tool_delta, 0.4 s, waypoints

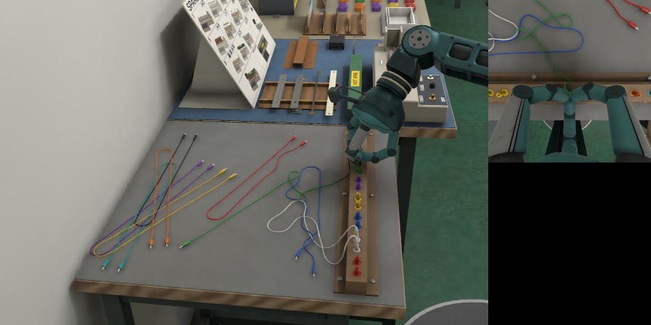R 188 638 984, -30 95 5, 62 15 77, 0, tips 0 -9 135, 9 5 135, -5 3 134. Base. Camera 677, -3 54 84, 100 6 0

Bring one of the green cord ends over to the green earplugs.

R495502509499498500502t500514489i481489482m516491484 B500500500
